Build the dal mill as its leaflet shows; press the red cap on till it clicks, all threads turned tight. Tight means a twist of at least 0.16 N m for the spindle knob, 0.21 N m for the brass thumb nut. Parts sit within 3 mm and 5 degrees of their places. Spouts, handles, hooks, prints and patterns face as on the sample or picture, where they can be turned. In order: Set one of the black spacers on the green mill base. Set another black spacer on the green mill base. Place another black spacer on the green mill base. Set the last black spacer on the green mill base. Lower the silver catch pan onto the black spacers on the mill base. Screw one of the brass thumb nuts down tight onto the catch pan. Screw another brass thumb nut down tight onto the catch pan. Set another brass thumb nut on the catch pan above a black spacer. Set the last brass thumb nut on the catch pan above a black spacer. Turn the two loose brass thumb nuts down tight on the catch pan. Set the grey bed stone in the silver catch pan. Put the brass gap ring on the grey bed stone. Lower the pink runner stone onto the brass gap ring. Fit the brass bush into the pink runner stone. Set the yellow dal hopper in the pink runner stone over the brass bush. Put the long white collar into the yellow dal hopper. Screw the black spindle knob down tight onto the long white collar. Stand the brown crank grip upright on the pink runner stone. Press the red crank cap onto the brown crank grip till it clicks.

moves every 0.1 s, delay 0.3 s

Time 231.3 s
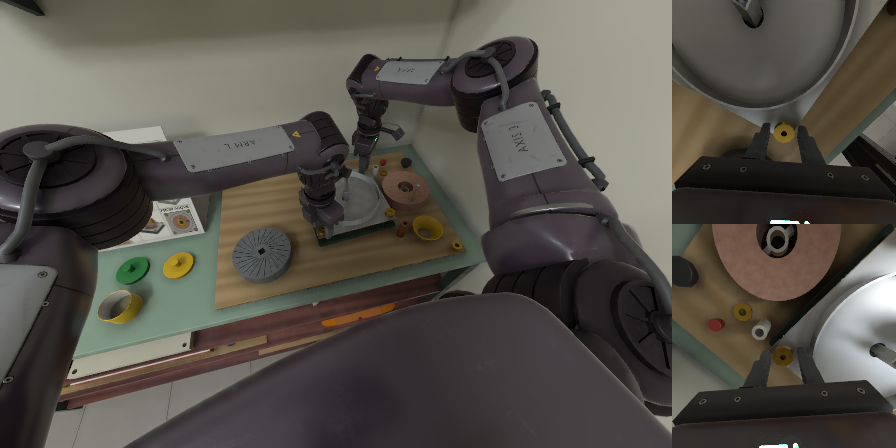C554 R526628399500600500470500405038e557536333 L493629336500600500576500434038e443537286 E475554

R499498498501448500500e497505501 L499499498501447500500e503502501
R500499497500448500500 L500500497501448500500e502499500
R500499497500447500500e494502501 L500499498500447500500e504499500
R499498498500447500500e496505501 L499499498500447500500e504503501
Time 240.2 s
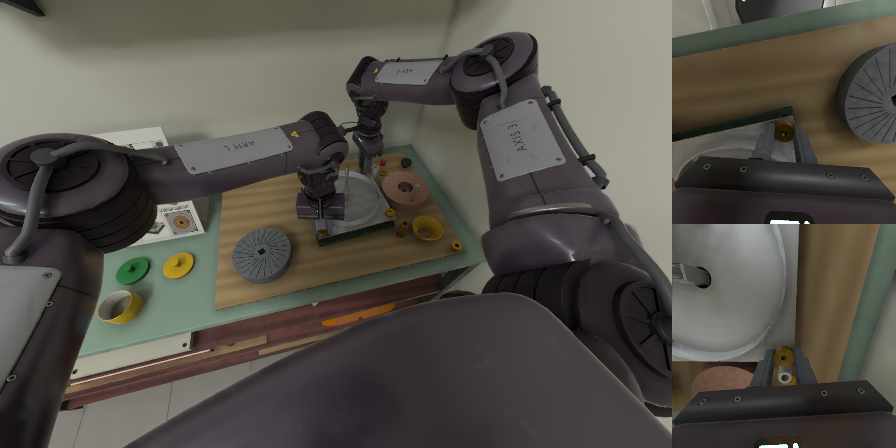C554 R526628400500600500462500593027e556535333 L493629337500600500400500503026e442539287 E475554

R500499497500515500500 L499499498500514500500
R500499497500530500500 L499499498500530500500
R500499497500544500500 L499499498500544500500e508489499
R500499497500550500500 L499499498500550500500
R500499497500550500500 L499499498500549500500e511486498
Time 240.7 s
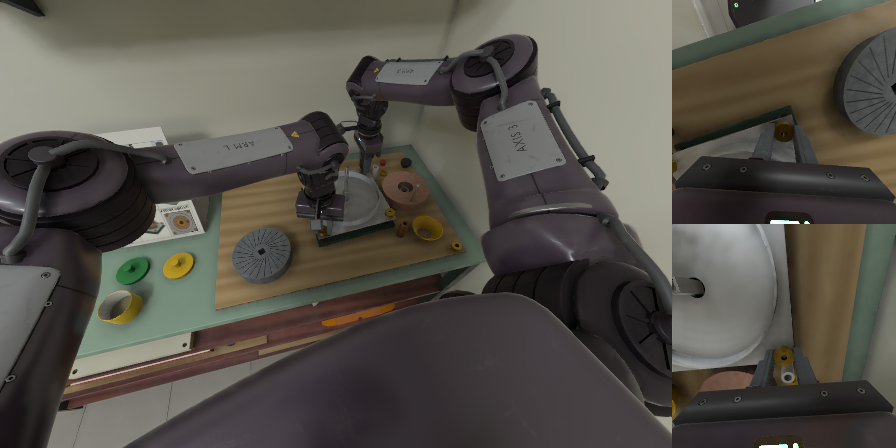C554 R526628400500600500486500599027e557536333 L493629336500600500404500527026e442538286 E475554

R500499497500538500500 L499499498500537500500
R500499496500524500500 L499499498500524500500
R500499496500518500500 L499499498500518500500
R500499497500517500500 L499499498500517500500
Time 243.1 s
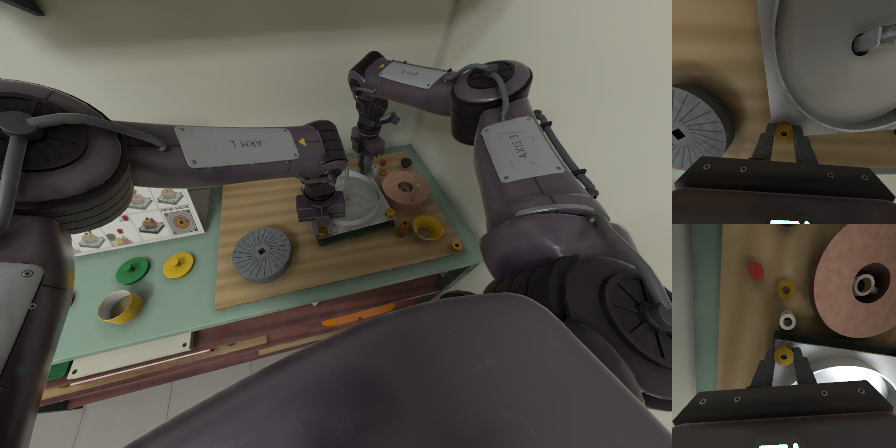C554 R526628400500600500548500412026e558542334 L493629336500600500600500509026e446528284 E475554

R500499497500531500500e495502501 L499499499501531500500e504501501
R501499497500542500500 L499499499501542500500e503502501
R501499497500536500500e495503501 L500499499501536500500e502503501
R501499497500524500500 L500499499501524500500
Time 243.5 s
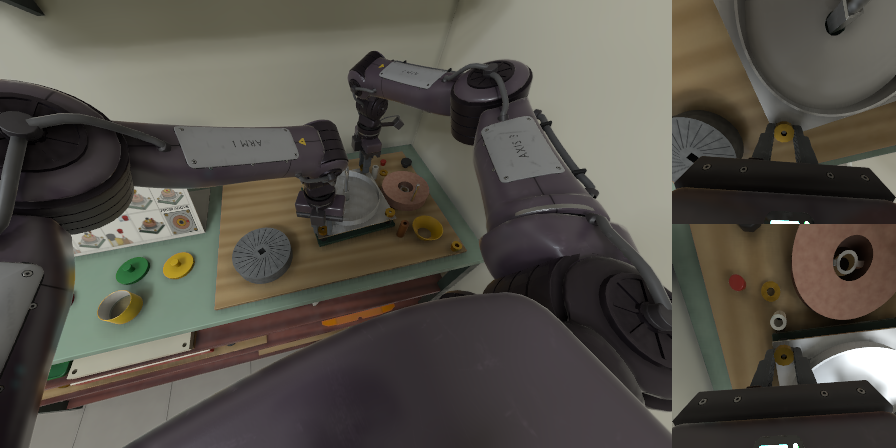C554 R526628400500600500519500402026e558542334 L493629336500600500598500478026e446528285 E475554

R500499497500518500500 L500499499501518500500
R500499496500517500500 L500499499500517500500e503503501
R500499496500517500500e495500500 L500499499500517500500
R500499496500519500500e496497500 L500499499501519500500
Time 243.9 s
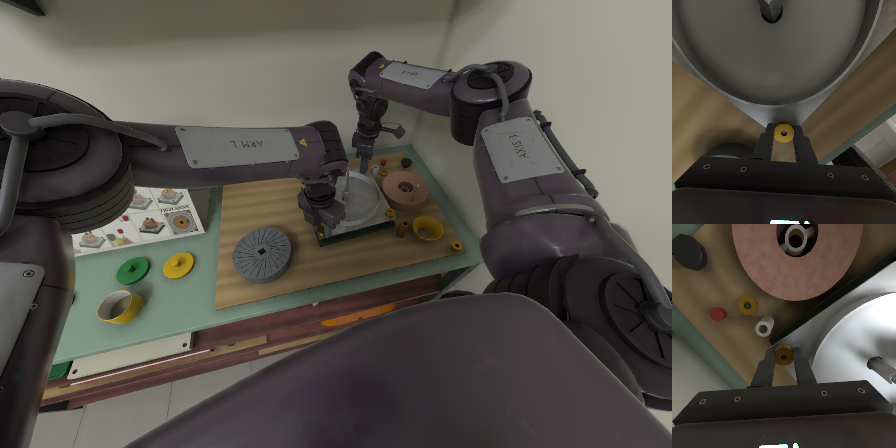C554 R526629400500600500471500404026e558542334 L493629336500600500576500435026e446528284 E475554

R500499496500531500500e495502501 L500499499501531500500e502502501
R500499498500498500500e494503501 L500499498500498500500e502504501
Le503502500
hold
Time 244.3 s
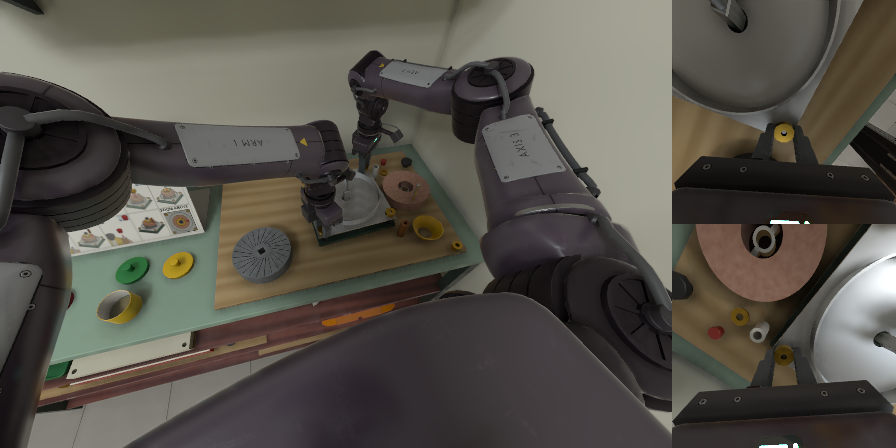C554 R526628400500600500437500422026e558542334 L493629336500600500546500411026e447528284 E475554

hold
hold
R500499497500506500500
R500499497500514500500
R500499497500528500500e495504501
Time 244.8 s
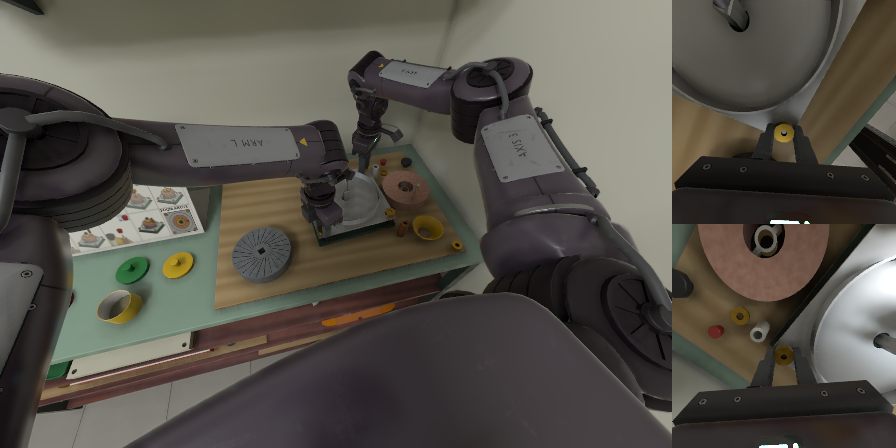C554 R526628400500600500450500413026e558541334 L493628336500600500560500420026e447527284 E475554

R500499497500541500500e494503501
R500499497500547500500e494502501
R500499497500548500500
R500499497500547500500e495501500
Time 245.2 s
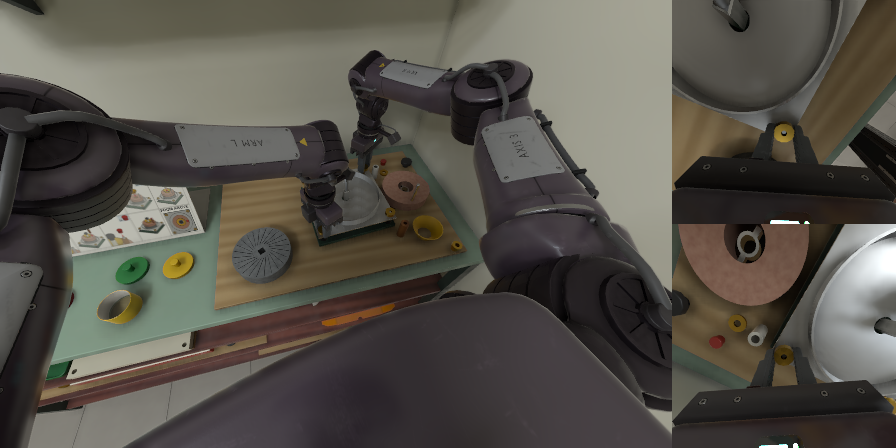C554 R526628400500600500431500427026e558542334 L493629336500600499560500420026e447527284 E475554

R500499497500545500500
R499499497500533500500
R499499497500519500500
R499499497500509500500
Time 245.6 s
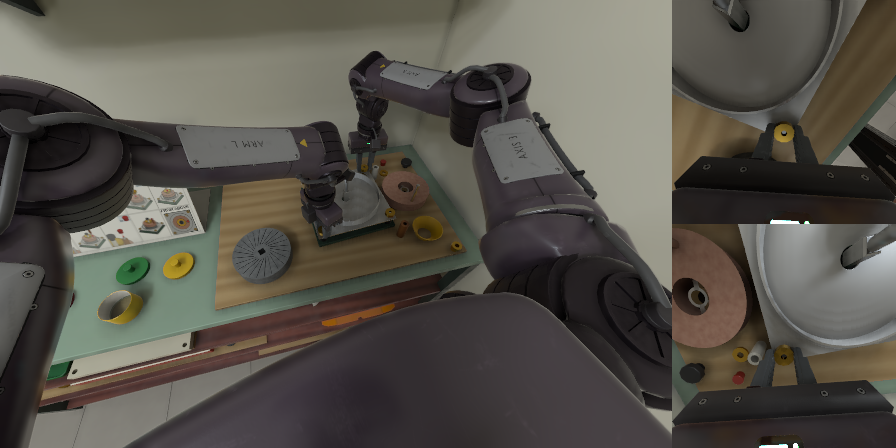C554 R526628400500600500400500491026e558541334 L493628336500600499560500420026e447527284 E475554

hold
hold
L500499498500508500500
L500499498500514500500e501505502
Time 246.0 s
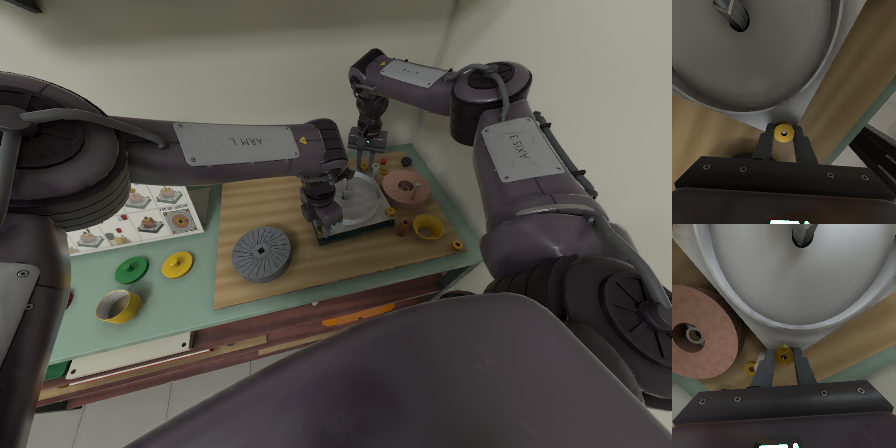C554 R526627400500600500403500526026e558542334 L493628336500600499560500420026e447527284 E475554

L500499498500510500500
hold
L500499498500501500500
hold
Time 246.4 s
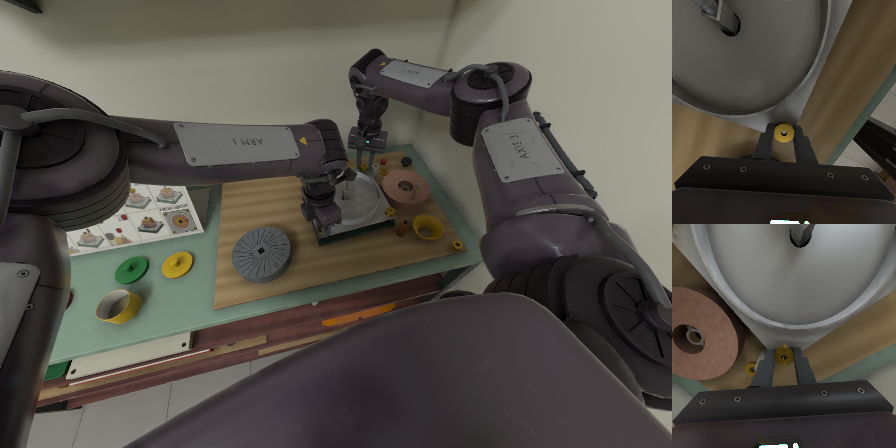C554 R526628400500600500404500526026e558542334 L493628336500600499551500414026e446528284 E475554

L500499498500501500500
L500499498500507500500
L500499498500512500500
L500499498500509500500
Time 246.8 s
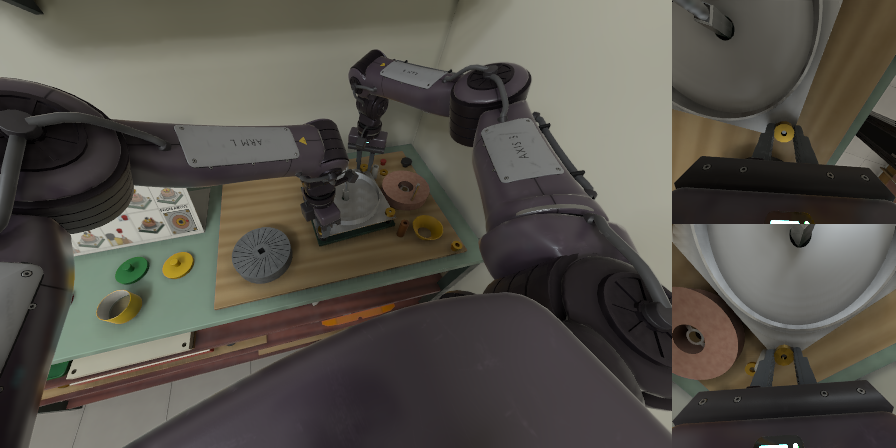C554 R526628400500600500404500527026e558543334 L493628336500600499548500412026e446528284 E475554

hold
hold
R499499497500499500512 L500499498500500500512
hold
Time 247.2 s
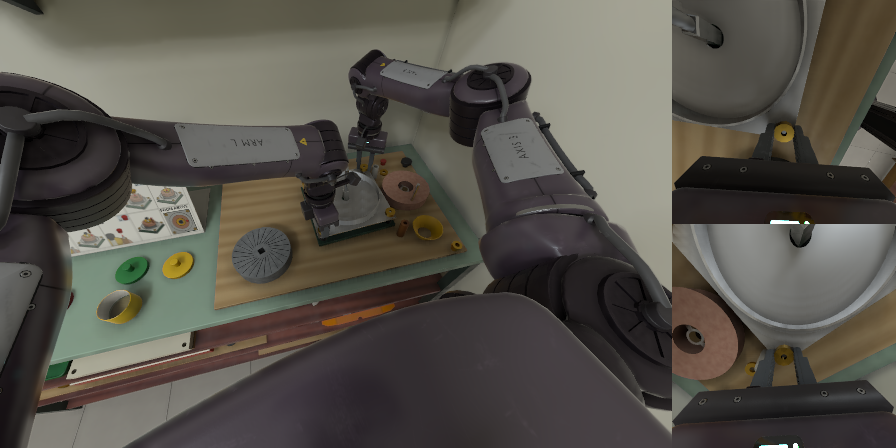C554 R526628400500600500404500527026e558543334 L493628336500600499537500407026e447527284 E475554

hold
hold
hold
hold
R500498498500499500500 L499499499500499500500
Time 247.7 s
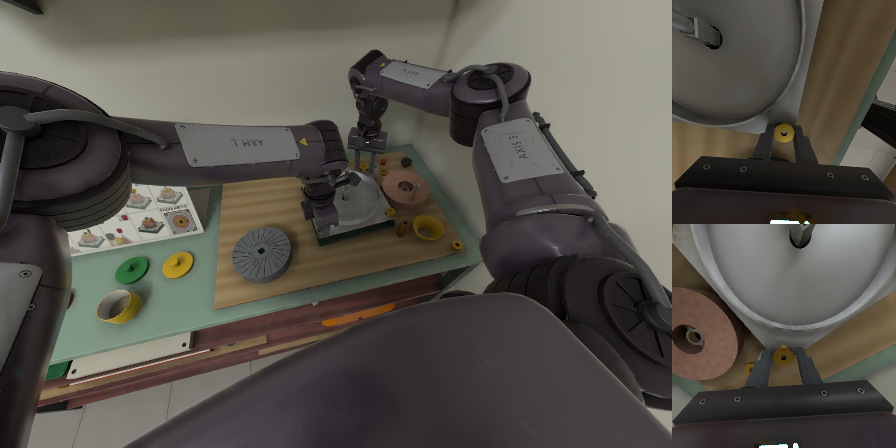C554 R526628400500600500403500526038e558543334 L493628336500600499537500407037e447527284 E475554

R500499498500494500500 L499499499500494500500
R500499498501486500500 L499500498500486500500
R500498497501470500500 L499499498501469500500
R500498497500455500500 L499499498501454500500
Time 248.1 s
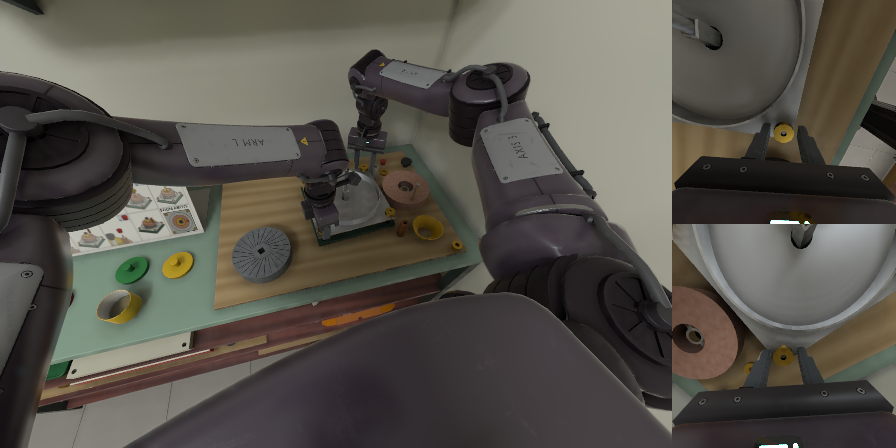C554 R526628400500600500402500522038e558542334 L493628336500600499540499409038e447527284 E475554

R500499498500448500500 L499499498500448500500
R499499498500446500500e490493500 L499500499500447500500
R500499498500446499500 L499500499500447500500
R500499498501447499500 L499499498500447500500e500510502
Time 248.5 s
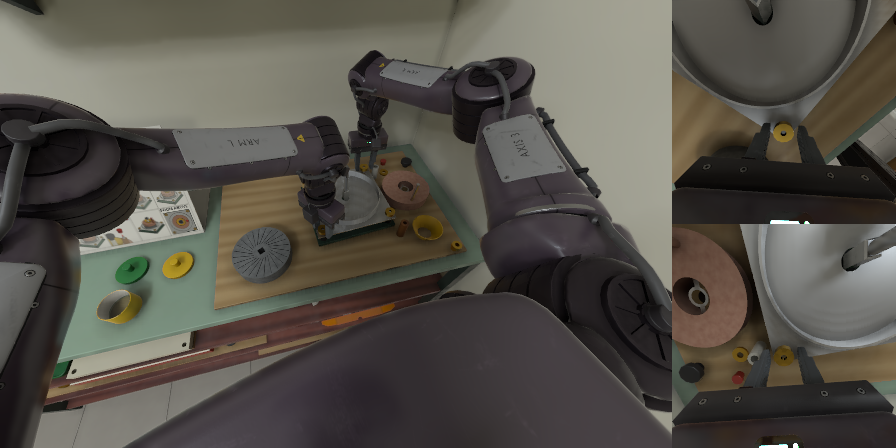C554 R526628400500600500404500472038e558541334 L493628336500600500580500441038e445531285 E475554

R500499497500447500500 L499499498500446500500e502504501
R500498497500447500500e494502501 L500499498500446500500e504503501
R500499498500447500500 L500499498500447500500e504502501
R500500498500446500500e495504501 L500499498500447501500e503501500
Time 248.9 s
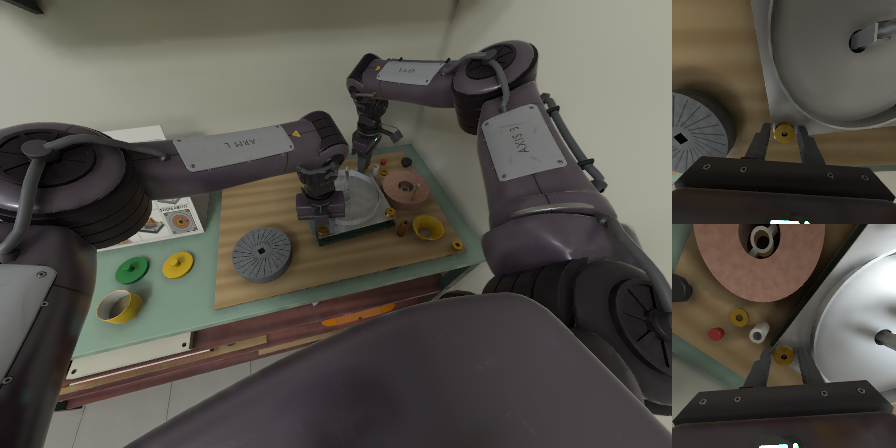C554 R526628400500600500466500406038e557536333 L493628336500600499596500529038e443537286 E475554

R499498498501446500500e496506501 L499500498501447501500e504501501
R500499498500447500500 L499500498501446500500e502499500
R500499498500447500500e494504501 L500499499500446500500e501502500
R499498498501446500500 L499499498500447500500e504503501
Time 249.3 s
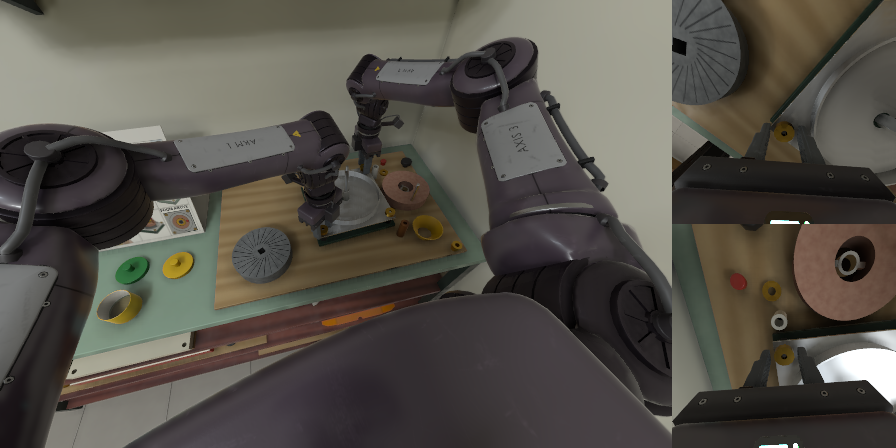C554 R526628400500600500546500411038e557536333 L493628336500600500544501590038e443537286 E475554

R501499498501446499500e496504501 L499499498500447500500e503499500
R500499498500447499500 L500499498500446500500e504503501
R500500497500447500500e495505501 L499499498500446500500e502503501
R499498498500449500462 L499499498500449500462e503499500
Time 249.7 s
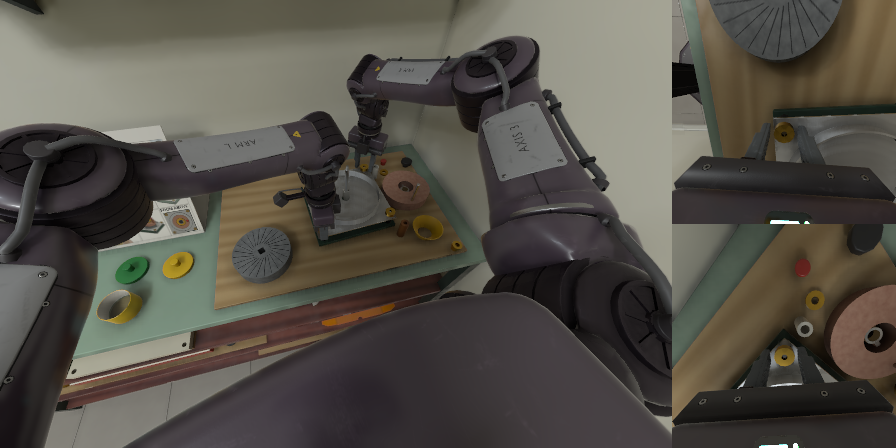C554 R526628400500600501593500464038e557536333 L493628336500600500474500596038e443537286 E475554

R501499498500464500500e495503501 L499499499500464500500
R499498498500480500500 L500499499500480500500
R500499497500491500500 L500500498500491500500
hold
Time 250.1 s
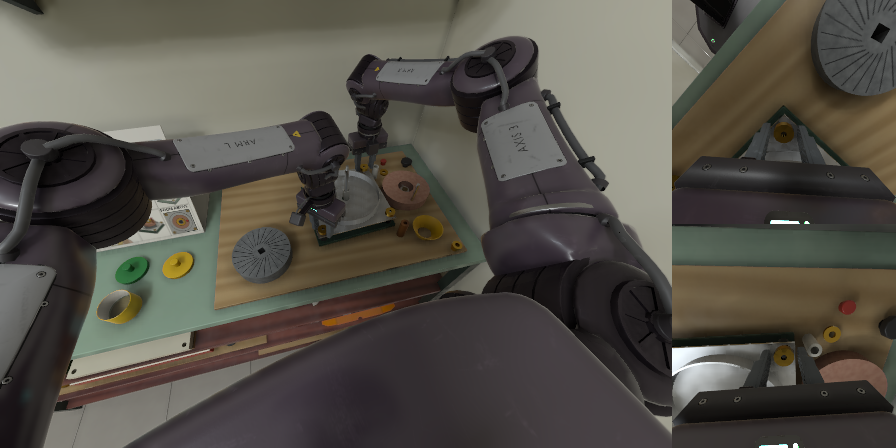C554 R526628400500600500592500539038e557536333 L493628336500600499414500550038e443537286 E475554

hold
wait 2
R499499498500506500500 L499500498501506500500
R499499498500515500500 L499500498501514500500
R499499498500531500500 L499500498500530500500e506492499
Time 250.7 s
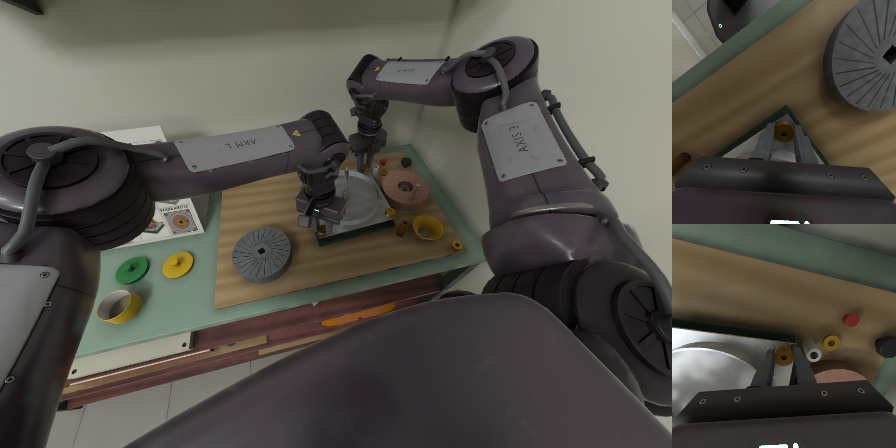C554 R526628400500600500586500550026e557536333 L493628336500600499408500539026e443538286 E475554

R500499498500546500500 L500500498500545500500
R500499498500552500500 L500500498500550500500
R500499498500552500500 L500500498500549500500e509487497
R499499498500539500500 L499500498500537500500
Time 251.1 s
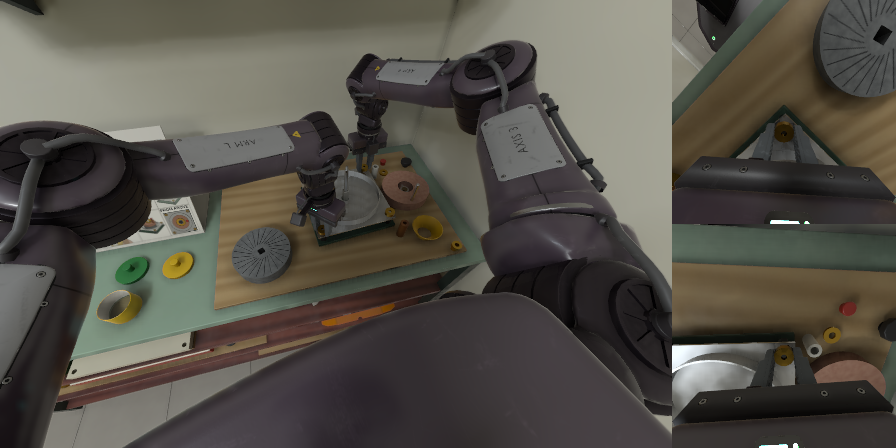C554 R526628400500600500598500518026e557538334 L493628337500600500427500568026e444534286 E475554

R499499498500525500500 L499500498500524500500
R499499498500519500500 L499500498500518500500
R499499498500519500500 L499500498500517500500
R499499498500519500500e497499500 L499500498500517500500
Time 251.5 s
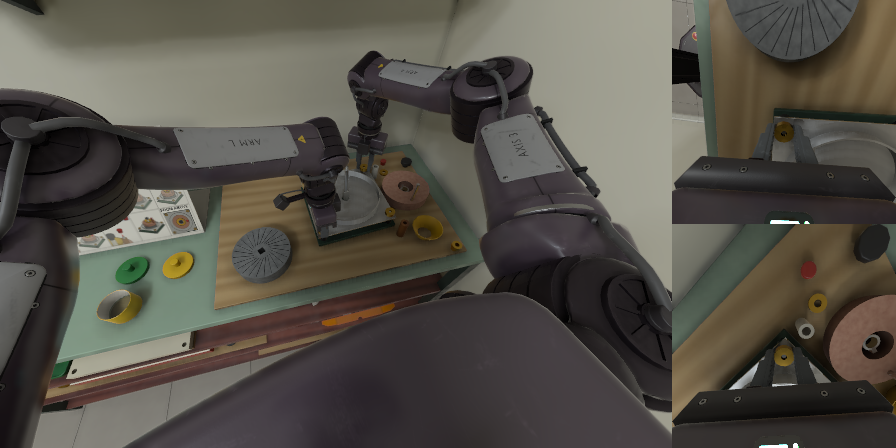C554 R526628400500600500591500457026e558541334 L493628337500600500477500597026e445530285 E475554

R500499498500496500500e494503501 L499499498500497500500
Re493504501
hold
hold
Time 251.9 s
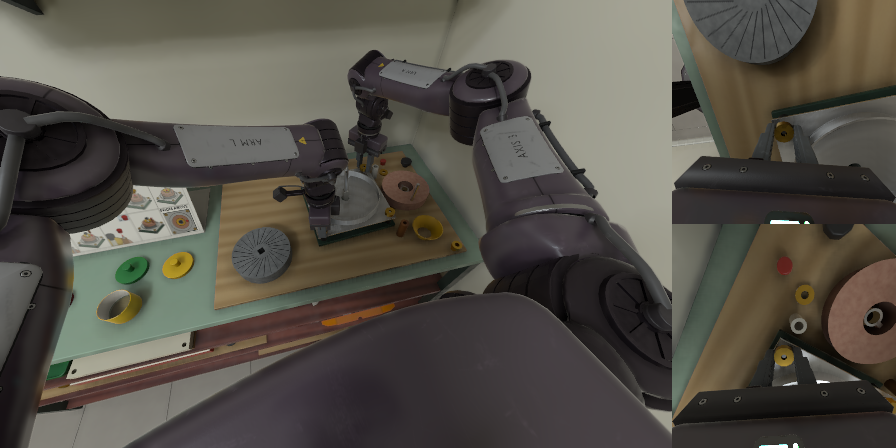C554 R526628400500600500576500435026e558541334 L493628337500600500503500600026e446528284 E475554

hold
L499499498500504500500
L499499498500512500500
L499499498500530500500e503502501
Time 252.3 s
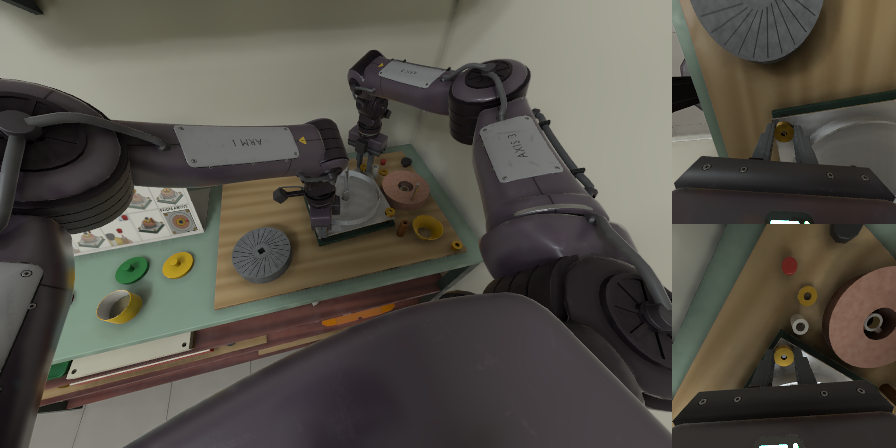C554 R526628400500600500581500442026e557542334 L493628337500600500496500600026e446528285 E475554

R500499498500500500500 L499499498500496500500e502503501
hold
hold
hold
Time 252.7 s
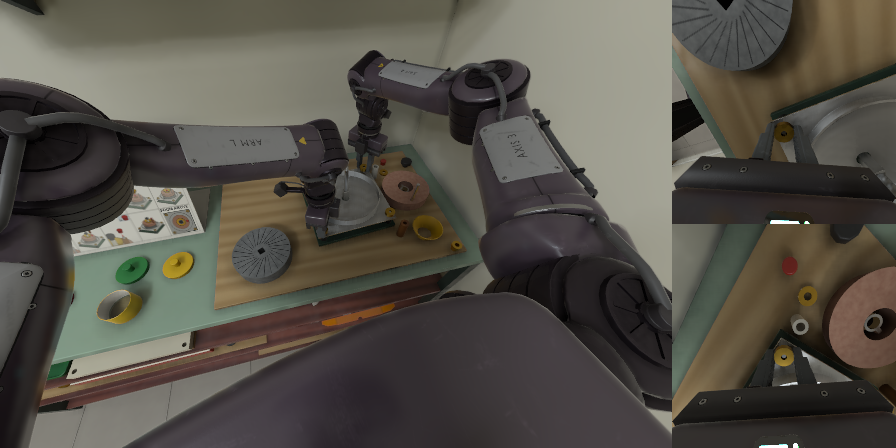C554 R526628400500600500581500442026e557542334 L493628337500600500507500600026e446528285 E475554

hold
R500499498501508500500 L499499498500507500500
R500499498501514500500 L499499498500513500500
R499499497500512500500 L499499498500511500500
Le502504501
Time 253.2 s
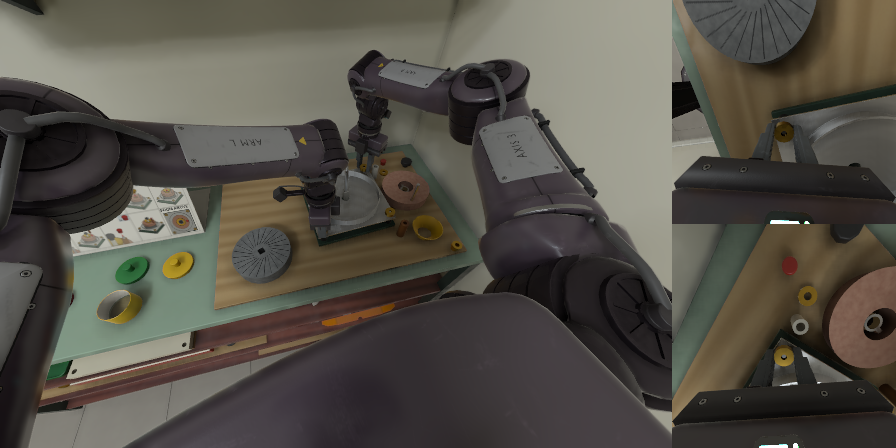C554 R526628400500600499581500442026e557542334 L493628337500600500501500600026e446528284 E475554

hold
hold
R499499497500501500514 L500499498500502500514
hold
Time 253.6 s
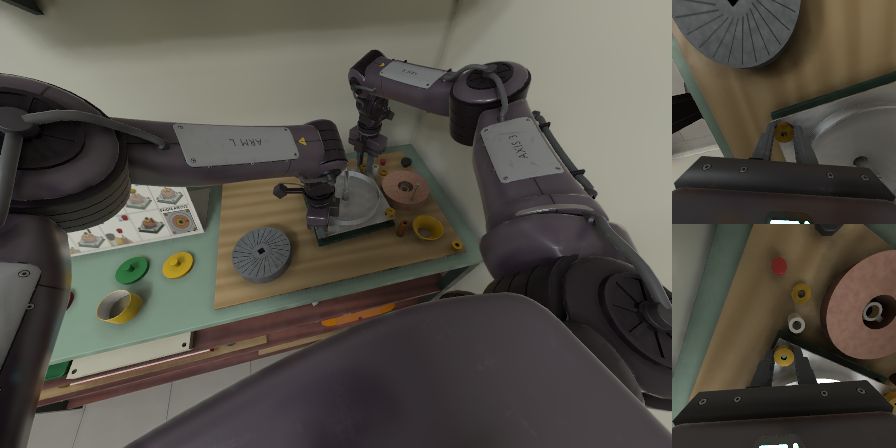C554 R526628400500600500573500432027e558542334 L493628337500600500512500599026e446528284 E475554

hold
hold
hold
hold
